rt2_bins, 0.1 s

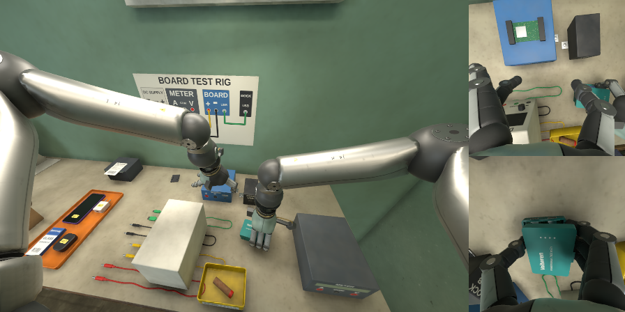R 447 -26 23, 3 -1 -100, -99 13 -3, 56, tips 0 -37 142, 23 37 146, 0 37 146, -23 37 147. L 530 143 151, 37 -5 -93, -13 -99 0, 83, tips 0 51 145, 23 -98 133, 0 -50 146, -23 -101 131. Base. Camera 140 17 594, 79 15 -59, 18 -98 0

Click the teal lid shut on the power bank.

0 128 128 128 128 128 128 172 128 121 131 128 133 130 128 133 130 128 133 130 128 128 128 128 128 128 88 128 128 128 128 128 128 128 128 128 128 128 128 128 128 128
